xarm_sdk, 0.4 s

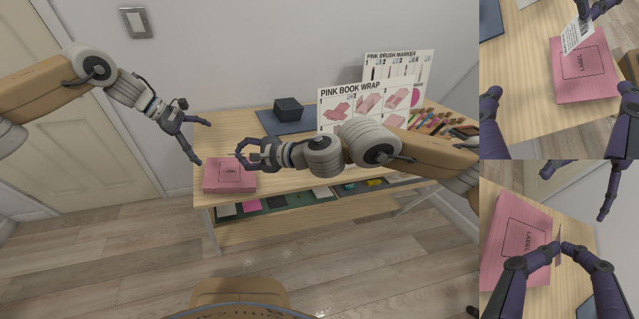R 457 1 137, 53 70 -49, 67 1 74, 0, tips 0 -5 145, 0 7 146. L 515 114 137, 7 -66 -74, -99 6 -14, 126, tips 0 82 142, 0 -81 142. Base. Head 0 46. Camera 114 0 470, 69 0 -72, 0 -100 0
right.set_servo_cartesian([457.2, 1.0, 137.4, 123.4, -27.6, 125.9])
right.set_gripper_position(0)
right.move_thumb(0.0, -4.5, 145.2)
right.move_index(0.0, 7.3, 145.7)
left.set_servo_cartesian([514.6, 114.1, 137.3, -169.0, -40.7, -100.9])
left.set_gripper_position(850)
left.move_thumb(0.0, 82.3, 141.5)
left.move_index(0.0, -81.5, 142.1)
base.move(0.0, 0.0, 0.0)
head.move(-0.1, 45.9)

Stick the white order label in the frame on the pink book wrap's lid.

right.set_servo_cartesian([456.2, 22.7, 114.4, 123.0, -27.8, 126.7])
right.move_thumb(0.0, 4.9, 140.6)
right.move_index(0.0, -5.8, 139.3)
left.set_servo_cartesian([558.9, 109.4, 126.3, -169.6, -39.5, -95.6])
left.move_thumb(0.0, 79.1, 143.5)
left.move_index(0.0, -76.4, 145.2)
base.move(0.0, 0.1, 0.0)
head.move(0.1, 45.9)
